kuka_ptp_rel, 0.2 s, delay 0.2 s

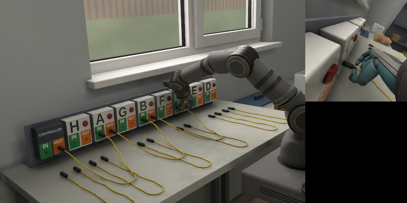R joints -32 41 -32 79 -26 56 127, 606 -33 49, 41 -5 -91, -13 -99 0, 6, tips 14 26 90, 15 52 91, 5 36 58. Torso joints 449. Base. Camera -387 1073 487, 71 -66 -25, -69 -72 -6

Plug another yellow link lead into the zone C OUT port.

PTP_REL {A1 0.95, A2 -5.33, A3 -2.51, A4 7.44, A5 -2.40, A6 -5.16, A7 -1.15}
GRIP(11.4)
SET_thumb({thumb_x 0.3, thumb_y 2.0, thumb_z -0.5})
SET_middle({middle_x 0.0, middle_y -0.2, middle_z 1.6})
